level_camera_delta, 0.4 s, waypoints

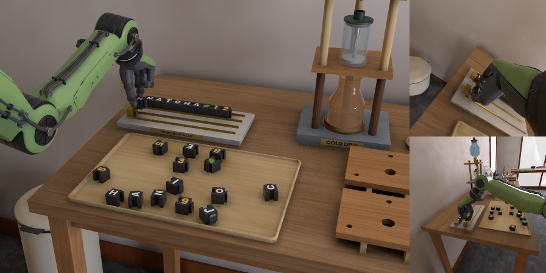R -161 532 1133, 1 100 -1, 28 1 96, 9, tips 15 31 124, 15 64 125, 7 44 63, -10 42 56. Base. Camera 596, 0 49 87, 100 0 0

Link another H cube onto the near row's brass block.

R500502505501500500491t501514496i502486496m500501500r499501499 B500500500
